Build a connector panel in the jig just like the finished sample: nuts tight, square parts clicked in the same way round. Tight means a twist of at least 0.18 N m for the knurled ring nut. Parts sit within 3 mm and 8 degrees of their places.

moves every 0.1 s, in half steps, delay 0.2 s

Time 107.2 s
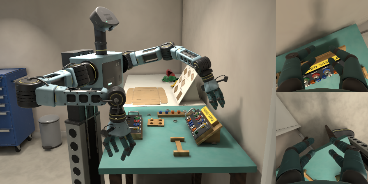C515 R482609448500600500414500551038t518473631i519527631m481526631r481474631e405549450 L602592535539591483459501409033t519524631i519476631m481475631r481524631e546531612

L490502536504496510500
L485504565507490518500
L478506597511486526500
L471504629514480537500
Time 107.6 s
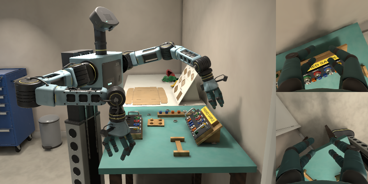C515 R482609448500600500414500551038t518473631i519527631m481526631r481474631e405549450 L601593538536592485460500408033t519524631i519476631m481475631r481524631e546530613

L464506651516478545500
L459506660516476549500
L459510660514476549500
L462518651512478547500
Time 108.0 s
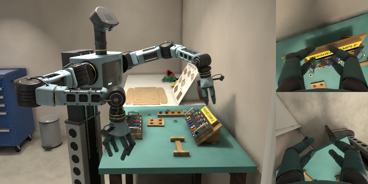C515 R482609449500600500414500551038t518473631i519527631m481526631r481474631e405549450 L597594558519598494470500405033t519524631i519476631m481475631r481524631e546530625

L464528639510480544500
L467544623510482540500e490522554
L469556609508484536500
L474564599507484532500
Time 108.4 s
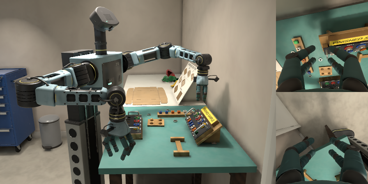C515 R482609449500600500414500551038t518473631i519527631m481526631r481474631e405549450 L590597582494600500482499402033t519524631i519476631m481475631r481524631e545532639

L474566593505486530500
L476568591505486530500
L476566589503486528500
L479562581503486526500
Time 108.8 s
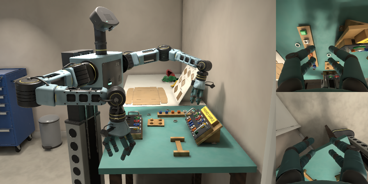C515 R482609449500600500414500551038t518473631i519527631m481526631r481474631e405548450 L585607598476597502490500400033t519524631i519476631m481475631r481524631e543537646

L481554571501488522500
L486540555501492518500
L488528540501494512500
L493516524
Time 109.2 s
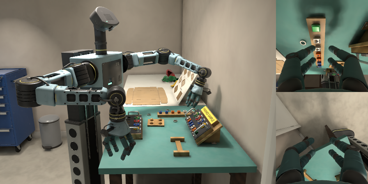C515 R482609449500600500414500551038t518473631i519527631m481526631r481474631e405548450 L582617610462592501498500400033t519524631i519476631m481475631r481524631e542543651

hold
hold
hold
hold
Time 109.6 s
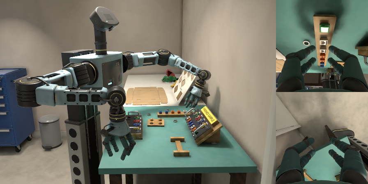C515 R482609449500600500414500551038t518473631i519527631m481526631r481474631e405548450 L581620614458591501500500400033t519524631i519476631m481475631r481524631e542545651

hold
L498498500
L498500498
hold
L498500498
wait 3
